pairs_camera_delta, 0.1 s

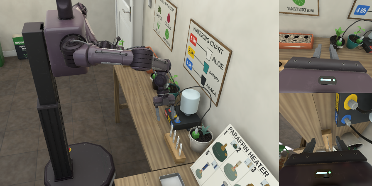R 144 134 1357, 12 98 16, 98 -14 14, 70. L -43 -250 1713, 89 24 38, 18 57 -80, 27. Base. Camera 1000, 3 -81 -58

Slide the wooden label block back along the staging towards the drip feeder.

R: position x=+6 y=+16 z=+0 rotation rx=-4.6 ry=-4.1 rz=+0.4 | L: position x=+0 y=+0 z=+0 rotation rx=+0.1 ry=+0.0 rz=+0.1
